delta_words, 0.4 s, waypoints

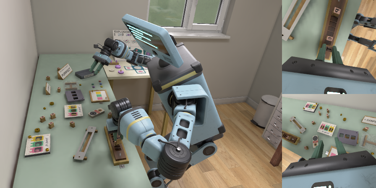R -242 586 1296, -45 71 -54, -77 0 64, 38. L -39 705 830, -3 97 25, 94 -6 34, 21. Base. Camera 803, 5 48 87, 100 -10 0

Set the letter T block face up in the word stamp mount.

R left 1 away 1 tipaway 0 L right 1 down 6 near 6 cw 2 close 6
